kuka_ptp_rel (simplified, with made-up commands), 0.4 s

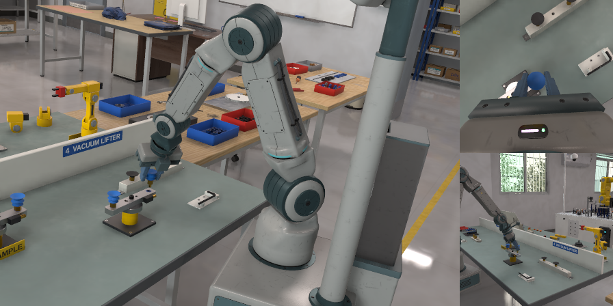R joints -42 20 -55 136 3 8 33, 472 -115 125, 36 -33 -87, -69 -72 -1, 32. Torso joints 505. Camera -64 1099 717, 24 -91 -35, -94 -30 14

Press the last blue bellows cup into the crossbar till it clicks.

PTP_REL {A1 3.23, A2 -0.05, A3 3.33, A4 0.20, A5 0.84, A6 -1.16, A7 -0.58}
GRIP(0.0)
